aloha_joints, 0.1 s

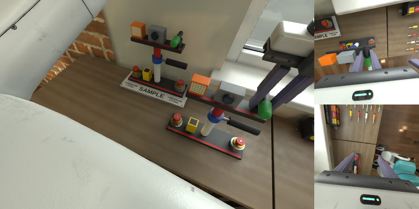R joints 114 58 -85 119 -65 106 -27, 350 -240 287, 0 0 -100, -100 -4 0, 90. L joints 112 -5 -95 73 113 -90 79, 424 -91 244, 0 0 -100, 5 -100 0, 25. Torso joints 315. Base. Head 28 54. Camera 135 34 515, 52 28 -81, 47 -88 0
[1.956, -0.081, -1.660, 1.268, 1.972, -1.576, 1.380, 0.20, 1.997, 1.009, -1.478, 2.079, -1.134, 1.846, -0.469, 0.71, 0.315, 0.000, 0.000, 0.000, 0.487, 0.943]

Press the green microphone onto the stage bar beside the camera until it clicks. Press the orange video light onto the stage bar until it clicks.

[1.942, -0.080, -1.667, 1.278, 1.961, -1.563, 1.385, 0.01, 1.997, 1.010, -1.478, 2.079, -1.134, 1.846, -0.469, 0.71, 0.315, 0.000, 0.000, 0.000, 0.486, 0.942]
